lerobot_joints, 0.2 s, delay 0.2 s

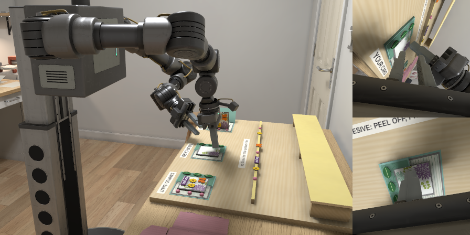R joints 93 -2 -114 90 -67 -7 4, 516 -5 50, 17 -1 -98, -4 -100 0, 0. L joints 51 37 -115 131 52 -49 -48, 444 62 78, 72 -57 -41, 42 -11 90, 24. Torso joints 730. Base. Camera 603 -1050 474, -20 93 -30, 98 21 0
{"right_j1.pos": 93.1, "right_j2.pos": -2.2, "right_j3.pos": -113.5, "right_j4.pos": 89.9, "right_j5.pos": -67.0, "right_j6.pos": -6.9, "right_j7.pos": 4.4, "right_grip.pos": 0, "left_j1.pos": 51.2, "left_j2.pos": 36.7, "left_j3.pos": -115.3, "left_j4.pos": 130.7, "left_j5.pos": 52.4, "left_j6.pos": -49.0, "left_j7.pos": -48.3, "left_grip.pos": 21, "t1.pos": 730.4, "forward.pos": 0.0, "left.pos": 0.0, "turn_left.pos": 0.0}

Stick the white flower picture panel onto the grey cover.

{"right_j1.pos": 91.9, "right_j2.pos": -2.2, "right_j3.pos": -113.9, "right_j4.pos": 91.9, "right_j5.pos": -67.0, "right_j6.pos": -8.9, "right_j7.pos": 6.1, "right_grip.pos": 0, "left_j1.pos": 68.6, "left_j2.pos": 44.2, "left_j3.pos": -122.4, "left_j4.pos": 129.8, "left_j5.pos": 30.7, "left_j6.pos": -38.7, "left_j7.pos": -35.3, "left_grip.pos": 21, "t1.pos": 730.7, "forward.pos": -0.1, "left.pos": 0.0, "turn_left.pos": 0.0}
